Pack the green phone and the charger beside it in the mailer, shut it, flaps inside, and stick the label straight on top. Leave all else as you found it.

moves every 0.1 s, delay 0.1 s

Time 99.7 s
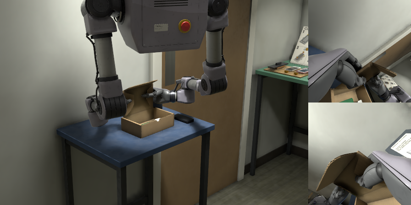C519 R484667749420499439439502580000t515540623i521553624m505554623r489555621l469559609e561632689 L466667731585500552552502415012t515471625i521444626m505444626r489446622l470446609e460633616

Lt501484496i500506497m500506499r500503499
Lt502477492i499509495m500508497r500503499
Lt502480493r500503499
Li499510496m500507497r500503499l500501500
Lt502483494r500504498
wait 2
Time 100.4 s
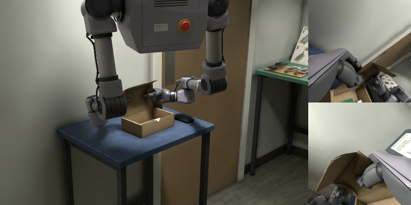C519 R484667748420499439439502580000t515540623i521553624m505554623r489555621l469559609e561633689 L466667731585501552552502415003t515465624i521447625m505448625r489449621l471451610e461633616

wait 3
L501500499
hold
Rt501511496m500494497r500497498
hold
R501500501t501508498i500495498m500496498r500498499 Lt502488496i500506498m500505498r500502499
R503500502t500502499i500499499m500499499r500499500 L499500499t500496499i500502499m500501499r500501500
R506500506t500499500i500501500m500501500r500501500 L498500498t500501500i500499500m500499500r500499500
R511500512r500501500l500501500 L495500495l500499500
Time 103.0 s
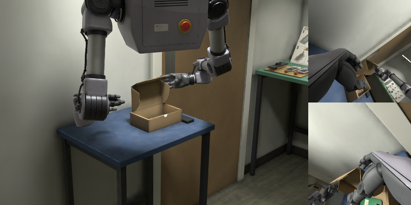C519 R510656772434510426427511567084t516494623i525593625m505593625r485593622l462592608e570620717 L462658706591501541541498409035t515479624i523428625m505428625r487428621l467427610e449625593

R504491488502492486500t500503501l500501500 L523493487489511503500
R505492488502493485500l500499500 L516500491487509504500
R504493489503495484500l500499501 L509507494486508505500
R504495490504496484500l500501500 L505510496487506504500
R505496490505498484500l500501500 L502506498492503502500
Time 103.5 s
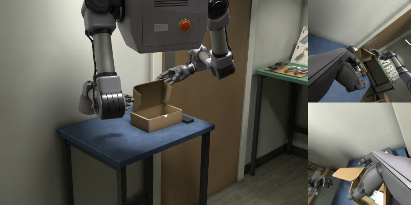C519 R513652765450529418423529557083t515498625i525595625m505596625r485596621l462594607e573622712 L473656698597513522524480405035t515479624i523428625m505428625r487428621l467427610e462624591

R505496490505499485500 L501502499497501501500
R505496490505501485500
R506497492505502485500 L500500500
R507497493506503485500
R507496494507504486500
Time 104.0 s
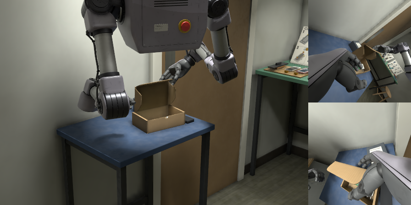C519 R516651761462550422434545561083t515498625i525595625m505596625r485597621l462595607e574625705 L473658698597517518522474406035t515479624i523428625m505428625r487428621l467427610e464624593

R508495494508506487500r500498501
R508494494508507487500
R509493495508508488500
R509492496508509489500r500499500
R510491496509510490500r500501500
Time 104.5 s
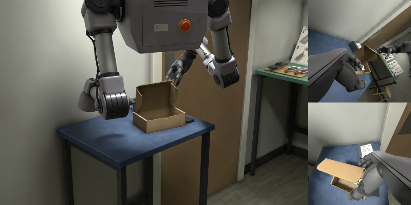C519 R521649758468569435454549574083t515498625i525595625m505597625r485595622l462595607e575628698 L473658698597517518522474406035t515479624i523428625m505428625r487428621l467427610e464624593

R511491496509510491500
R511490496509511491500m500498500
R511490496508510492500m500499500r500500499
R506494497505506496500
R502497499
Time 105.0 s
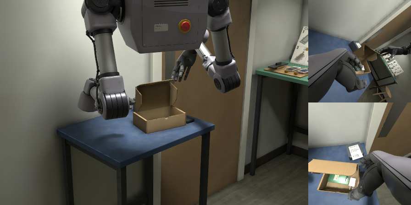C519 R527644757470583454478541588083t515498625i525595625m505596625r485596622l462595607e574630689 L473658698597517518522474406035t515479624i523428625m505428625r487428621l467427610e464624593

hold
hold
hold
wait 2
B501496501
B504485504
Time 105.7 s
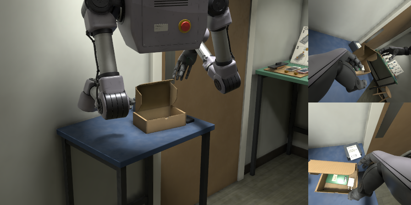C519 R527644757470584456480540589083t515498625i525595625m505596625r485596621l462595607e574630688 L473658698597517518522474406035t515479624i523428625m505428625r487428621l467427610e464624593

B507470509
B511456513
B513448515
B514445516
B513447515
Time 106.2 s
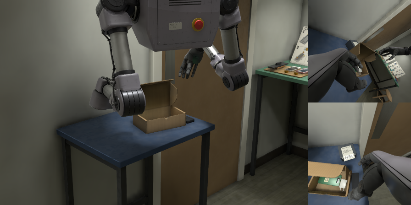C519 R538644768471584455476540589083t515498625i525595625m505596625r485596621l462595607e587630701 L486658707596517521525474407035t515479624i523428625m505428625r487428621l467427610e480624602

B511456513
B508470509
B504485505
hold
hold
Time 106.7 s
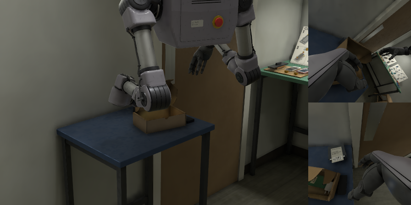C519 R550643782473584453473540588083t515498625i525595625m505596625r485596621l462595607e602630717 L500658719595517525529474408035t515479624i523428625m505428625r487428621l467427610e499624613

hold
hold
hold
hold
R494504497497495504500t500501500i500497500m500498500r500497500l500498501 L493508492504504499500t500498500i500501500m500503500r500502500l500502500
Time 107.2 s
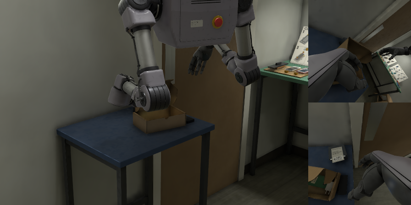C519 R549644781473584453473540588083t515498625i525595625m505596625r485596621l462595607e601630716 L500658718595517525529474408035t515479624i523428625m505428625r487428621l467427610e498624613

R489507493493489507500t500505500i499493500m500494500r501493500l501495502 L485516485508507497500t500495500i500505500m500505500r500505500l501505500
R486509491492487509500t500508500i499490500m500491500r501490500l502492502 L471520489509506497500i500504500m500505500
R487507492492488510500t500510500i499489500m500489500r501489500l502491502 L463518502510503497500t500496500i500504500m500505500r500505500l501505500
R489506493492489511500t500510500i499490500m500489500r501489500l502491501 L458516515510500498500t500497500i500504500m500505500r500505500l501504500
R489506492492489511500t500510500i499490500m500489500r501489500l502491500 L455512524510497499500t500497500
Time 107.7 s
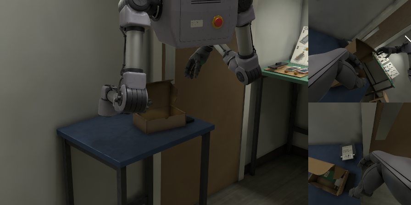C519 R544647777473575440454544577065t515505625i524585625m505587625r486586621l464586609e603629719 L490665714598510519521485403026t515474624i522433625m505434625r487433621l468433610e476626612

R489507492492490512500t500509500i499489500m500489500r501489500l502490500 L458507531509496499500t500497500i500503500r500502500
R490506492492491512500t500509500i499489500m500489500r501489500l502490500 L462503535509495499500t500499500i500499500l500501500
R492506493492492513500t500510500i499489500m500489500r501489500l502490500 L464499539510495499500t501493498i500503499m500502499
R492505494493493514500t500510500i500495500m500495500r500496500l502490500 L470496537509496499500t500498500i500501500m500499500
R492505494493494515500t500511500i500495500m500495500r500496500l501496500 L482497524506497500500t500496500i500502500m500501500
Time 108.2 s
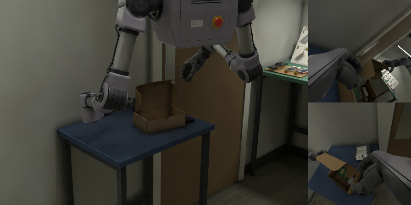C519 R538649772471559425431542560034t515520625i522568625m505569625r487568621l467571610e605628722 L467668731596503527527503404018t515470624i522436625m505438625r488437621l468436610e459630631

R493504496493495515500t500502499i500498500m500498500r500497500l501496500 Lt501491498i500504499m500502499
R494505496493497516500t500507498i499493499m500495499 Lt500502500i500499500m500499500
R494505498493499516500t500502500i500498500m500498500 L501500499t500504501i500499501m500499500
R494506500494501516500t500505499i500498499
R495506501495502516500t501511497i500496498m500498499
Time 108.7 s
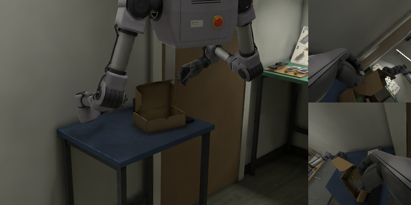C519 R534651769464541416418528549018t515529624i522562625m505563625r488563621l468564610e606627724 L463667738595502530530508405012t516465623i522438624m505438625r488437621l468436609e457631637

R496508502495504516500t499500500i500501500m500499500
R496510504495506516500t499497501m500500501
R497512506496508515500m500501501
R498514506497510514500
R499517507497512513500
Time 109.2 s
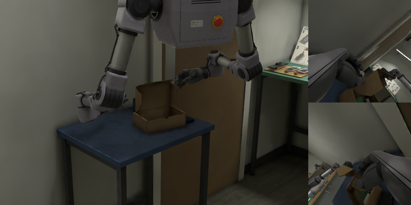C519 R531655771447518417416506554016t515532624i522562625m505563626r488563621l468564610e605627724 L463667738595502530530508405017t515469624i522437626m505438625r488437621l468436609e457631637

R499520506497513511500
R500523506498514509500
R501524505498514507500
R501516503499509504500
hold
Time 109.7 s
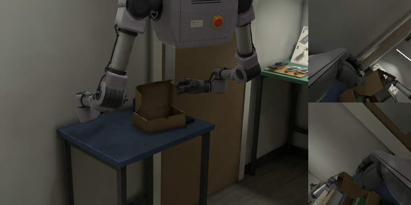C519 R530665775427503432432494573017t515531624i522562625m505563626r488563621l468564610e603628723 L463667738595502530530508405017t515469624i522437626m505438625r488437621l468436609e457631637

R500500501500501500500
hold
hold
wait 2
L499500500
hold
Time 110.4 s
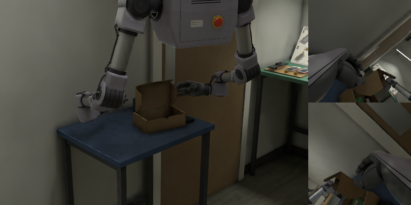C519 R530667775425501434434493575017t515531624i522562625m505563626r488563621l468564610e603628723 L463667738595502530530508405017t515469624i522437626m505438625r488437621l468436609e457631637

hold
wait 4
R494500496 L505500502499500499500
R489500492499500500500 L510500504
R486500490 L514500506499500499500
R486500490499499499500 L514500506
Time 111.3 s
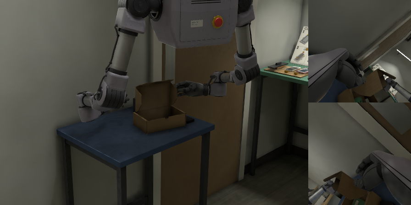C519 R528667774425501434434493575017t515531624i522562625m505563626r488563621l468564610e602629721 L465667738595501530530507405017t515469624i522437626m505438625r488437621l468436609e458631638

R486500491 L515500507499500500500
R486500492 L514500507
R486500491 L515500507
R487501490 L515500506
R487500489 L516500506
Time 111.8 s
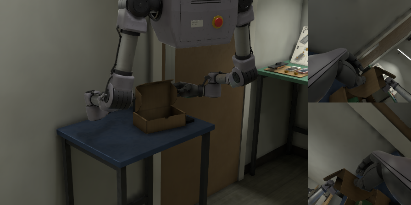C519 R521667769425501434434495575017t515531624i522562625m505563626r488563621l468564610e598631717 L472667742595501530530505405017t515469624i522437626m505438625r488437621l468436609e465633639

R487500489 L516500506
R486500490 L516500507
R487500491 L514500507
R491500494t501500501 L509499505
Lt500499500
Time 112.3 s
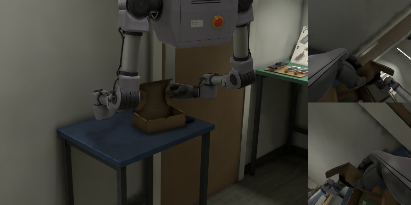C519 R514667764425501434434495575018t515530624i522563625m505563626r488563621l468564610e594633712 L480667745595501530530505405018t515470624i522437626m505438625r488437621l468436609e472634641

L501500500
Ri500500501 Lt500498500
Rt500502500
Rt500502499i500499500
hold
Rt500502499 Lt500498499
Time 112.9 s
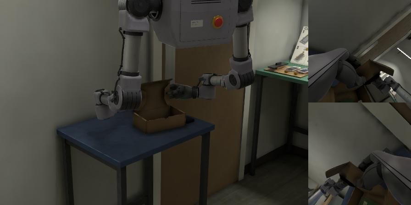C519 R513667763425501434434495575018t515530625i522564626m505563626r488563621l468564610e594633711 L481667746595501530530505405018t515470625i522437626m505438625r488437621l468436609e473634641

Rm500500499
Li500500499
Rt501503499
Rt500502500m500498500r500499500l501497500 Lt500499500i500501500m500501500r500501500l501502500
Rt500501500m500496501r500496500l501494500 Lt500501500i500499500m500505500r500505500l501506500
Rm500498500r500496500l501494500
Rt501508498i500495499m500500499r500496500l500498500 Lt501493498i500503499m500500499l501503500
Rt502517495i499492498m500499498 Lt502483495i499507498m500500498
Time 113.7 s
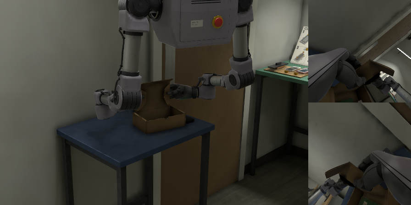C519 R513667763425501434434495575018t515530625i522563625m505562626r488560621l469559610e594633711 L481667746595501530530505405018t515471624i522436625m505440626r488441622l469441610e473634641

Rt502522492i499490496m500497498r500498499 Lt502478493i499510497m500502498r500502499
Rt502516494i499490497r500497499 Lt501483495m500504499r500503499
Rt501509496i499489496m500496499r500496498l500499500 Lt501491497i499508497m500504499r500505498
Rt501508497 Li499509498m500504499l500501500
Rt501509497l500498500 Lt501491497i499509497m500504499
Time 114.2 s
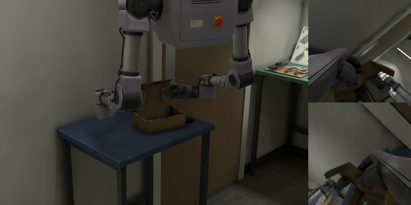C519 R513667763425501434434494575004t516541622i522559625m505560624r488558621l469559610e594633711 L481667746595501530530505405004t515459622i522441624m505441624r488442621l470441610e473634641

Rt501510497 Ll500502500
R500500500 L498500499t501489496m500504499
R495500497t501511496i499491497r500498500 L494500496
R489500494m500497499l500499500 L489500493t501489496
R486500492i499490497 L485500491l500501500
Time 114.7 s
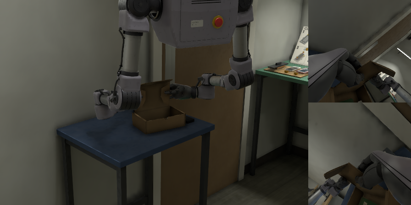C519 R512667763425501434434495575004t515540622i521558624m505559624r488557621l470557610e593633711 L480667745595501530530505405003t515461622i521442624m505442624r488443621l470443610e472634641

R486500492r500497499 L484501492m500504498
R486500492t501511496 L485501492t501488496
R487500492t501512496m500497499 L486500493
R492500495i499490496l500499500 L491500495
Li499508497m500504498
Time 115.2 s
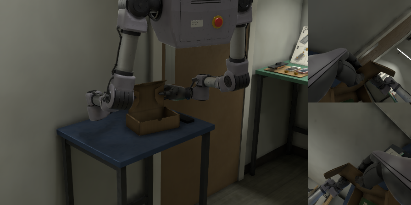C519 R504667758425501434434494575003t515540623i521558625m505558624r488556621l470556610e588634707 L473667741595502530530505405003t515460623i521442624m505442624r488444620l470444610e465633638

hold
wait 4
R502500501t501506498i500495498m500498499r500499500 L499501499t500494498i500504499m500502499r500501500
R504500502t499500500i500499500m500499500r500499500 L498501498t500499500i500501500m500501500r500501500
R506500503t500499500i500501500m500501500r500501500l500501500 L495500497t500501500i500499500m500499500r500499500l500499500
R509500505 L492500495
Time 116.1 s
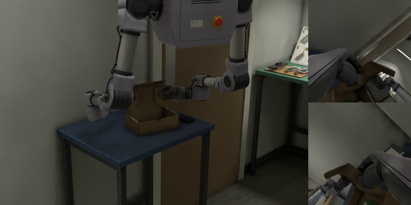C519 R504667759425501434434494575004t515539623i521558625m505558624r488557621l470555610e588634707 L472667741595501530530506405004t515461623i521442624m505442624r488443621l470444610e464632638

R511500507t500500499i500501500m500502500r500502500l500502500 L487500493t500501500i500499500m500499500r500499500l500498500
R514500509t500500499i500501500l500502500 L484500492t500500499i500499499m500499499r500499500l500498500
R517500511t500497500i500504500m500505500r500505500l499505500 L482500492t500504499i500496499m500495499r500495500l499495500
R519500513t500489501i501509500m500509501r499510500l498511500 L480500490t500511500i501490500m500491500r499490500l498489500
R522500515t500486501i501511500m500512501r499513500l497516500 L476500489t500513501i501488501m500489501r499488500l498490500
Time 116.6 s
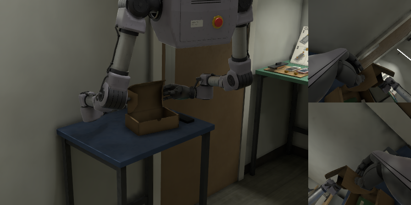C519 R511667763425501434434495575010t515536623i522561625m505561624r488559621l470558610e593633710 L465667737595502530530505405010t515464623i522439624m505439624r488441621l469441610e459631636

R524500518t500485501i501512500m500513501r499513500l497513500 L472499488i501492501r499491501l498492500
R526500520t500487500i501511500m500512500r499512500l498511500 L469499488t500505501i500498501l499494500
R527498523t500488500i501511500m500512500r499512500l498510500 L468500488i500500501
R524492528503501499500t500488500i501511500m500511500r499511500l498509500 L471500489r500499500
R520486533507501497500t500488500i501511500m500511500r499511500l498509500 L478500490
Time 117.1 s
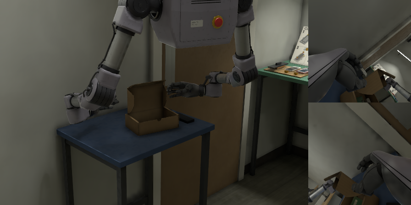C519 R524667772425501434434495575049t515516624i523579625m505580625r486579621l465578610e600630720 L450667731595502530530505405034t515478624i523428625m505428625r487429622l467428610e447627634

R518482534508500496500t500488500i501511500m500511500r499511500l498508499 L489500494
R518480535508501496500t500490500i501510500m500510500r499510500l498507498
R518480533508501496500m500505500l498507497
R517479532508501496500m500502500
R517477532508501497500
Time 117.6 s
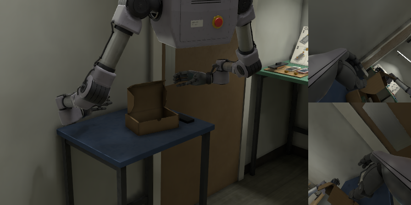C519 R533659789425514436434489575080t515500624i525594625m505595625r485594621l463589609e606624732 L444667728595502530530505405035t515478624i523428626m505428625r487428622l467428610e443625635

R517477530508502497500
R511487517505501498500
R503496505
hold
hold
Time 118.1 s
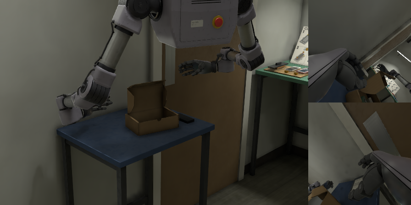C519 R541650802425525439435484574083t515498624i525596625m505596625r485596621l463591608e610619739 L445667728595501530530505405035t515478624i523428626m505428625r487428622l467428610e443625635

hold
hold
hold
R500501499
hold
hold
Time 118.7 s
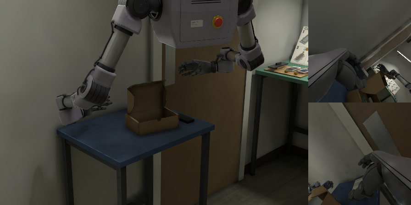C519 R541650802425525439435484574083t515498624i525596625m505596625r485596621l463591608e610619739 L444667728595501530530505405035t515478624i523428626m505428625r487428622l467428610e443625635

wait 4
R496506485505498495500t500497500i500503500m500503500r500503500l499506498
R492512470511496490500t500493500i500505500m500507500r499507500l498509496
R490514462513495490500t501491499i501506500m500510500l498509496
R491513464514495491500t501493499i501505500r499506500l498507496
R492512466516495492500i500504499r500505500
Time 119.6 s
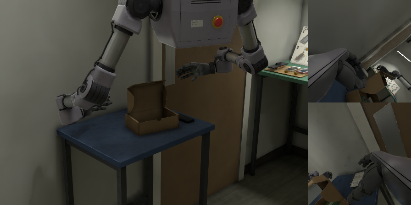C519 R538655791431540440430482569096t515491624i525601625m505602626r484602621l461598605e613622730 L444667728595502530530505405035t515478624i523428626m505428625r487428622l467428610e443625635

R493511465517496492500
R493509466516497494500
R494507467517497495500
R495506471517497495500
R496506473517497496500
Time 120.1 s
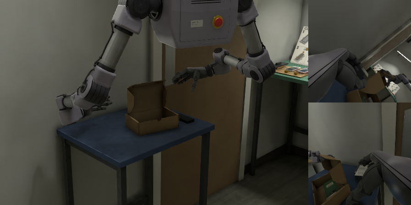C519 R535661774442566452422473557096t515488623i526603625m505606625r484607621l461599605e617625713 L444667728595502530530505405035t515478624i523428626m505428625r487428622l467428610e443625635

R497505475517498496500
R499504477518498496500
R500503479518499496500
R501503481517499497500
R502503483517499496500
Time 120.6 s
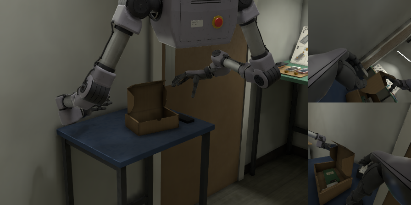C519 R534664762449582475418463543096t515488623i526603625m505606625r484607621l461599605e618627695 L444667728595502530530505405035t515478624i523428626m505428625r487428622l467428610e443625635

R504503485517499495500
R505503486518500495500
R507504487517500494500
R508504489516500493500
R510504490516500492500
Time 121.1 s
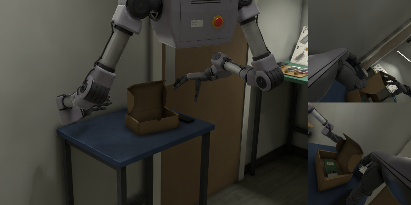C519 R537666755457590502414458530096t515488623i526603625m505606625r484607621l461599605e616625678 L444667728595502530530505405035t515478624i523428626m505428625r487428622l467428610e443625635

R511505490516499492500
R513506491516499491500
R514506491515499490500
R514506491514499489500
R515507491514499488500
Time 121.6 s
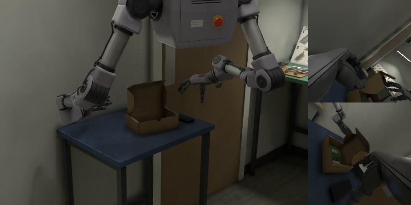C519 R543668751470592526408465518096t515488623i526603625m505606625r484607621l461599605e612621662 L444667728595501530530505405035t515478624i523428626m505428625r487428622l467428610e443625635

R516508490514499487500
R516508489512498487500
R517508489511497486500
R517509488510496485500
R516508488509496486500
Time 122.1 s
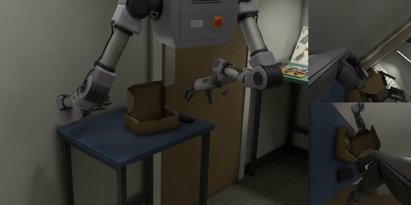C519 R553673746491586549401485508096t515488623i526603625m505606625r484607621l461599605e605615649 L444667728595501530530505405035t515478624i523428626m505428625r487428622l467428610e443625635

R510505492506498491500
hold
hold
hold
B500501501
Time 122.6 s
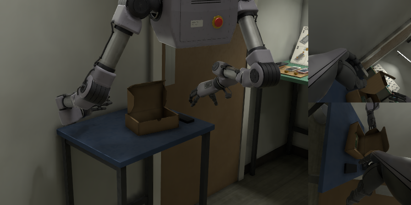C519 R558675743501582557400499503096t515488623i526603625m505606625r484607621l461599605e601612643 L444667728595501530530505405035t515478624i523428626m505428625r487428622l467428610e443625635

B499508510
B497519526
B494530544
B492538557
B491542563
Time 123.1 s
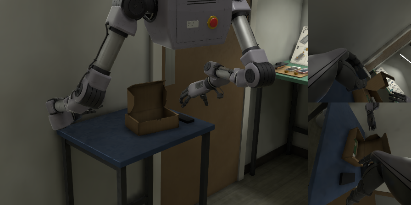C519 R543675740495582557400498494096t515488623i526603625m505606625r484607621l461599605e597612643 L431667714592502539539505408035t515478624i523428626m505428625r487428622l467428610e440625624

B492541560
B493535552
B495526538
R502500501 B498513519
hold
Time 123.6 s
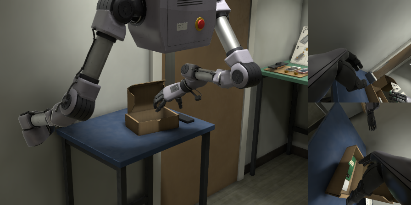C519 R514675727485582555403499476096t515488623i526603625m505606625r484607621l461599605e584612643 L409667681583502555555505417035t515478624i523428626m505428625r487428622l467428610e434625593

hold
hold
hold
hold
hold
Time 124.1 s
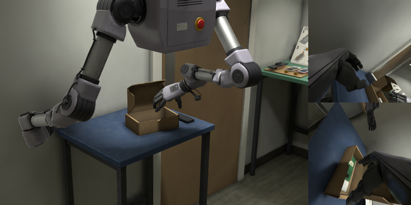C519 R514675728485582555403498476096t515488623i526603625m505606625r484607621l461599605e584612644 L410667682583501555555505417035t515478624i523428626m505428625r487428622l467428610e434625592

R494502505 L520494506497505498500
R487505510 L540489512494509497500
R485506513 L550489516493510497500
R486506512 L549492515493508498500
R485505512 L549495516492506500500
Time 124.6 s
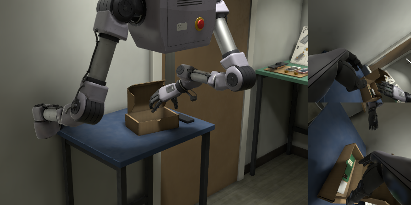C519 R509677732485582555403498476096t515488623i526603625m505606625r484607621l461599605e579616646 L426663686589502545545496411035t515478624i523428626m505428625r487428622l467428610e442627590

R486505511 L549499517491504501500
R491503507 L546503518490501501500
L542506519489498502500
L537510519489495502500
L532513518489494502500
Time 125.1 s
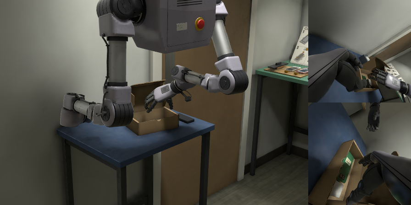C519 R504678736485582555403498476096t515488623i526603625m505606625r484607621l461599605e573620650 L450664696590512542544481412035t515478624i523428626m505428625r487428622l467428610e466632594

L519509511493497502500
hold
hold
L499500500500500500500
hold
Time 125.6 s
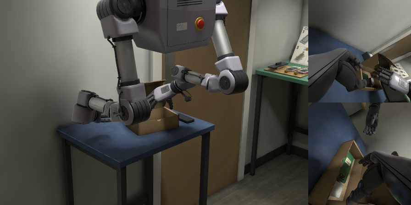C519 R504678736485582555403498476096t515488623i526603625m505606625r484607621l461599605e574620650 L457668700588517545547474416035t515478624i523428626m505428625r487428622l467428610e481632601

hold
R500500501 L500500500
R501500501 L501500501
hold
hold
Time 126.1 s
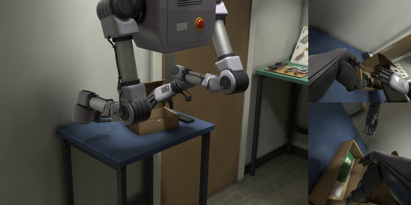C519 R505678736485582555403498476096t515488623i526603625m505606625r484607621l461599605e574620650 L457668700588516545548474416035t515478624i523428626m505428625r487428622l467428610e481632601

hold
hold
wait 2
R499508503 L503510511506498504500
R498515505 L507521523512496507500
R498518507 L510525530514495508500
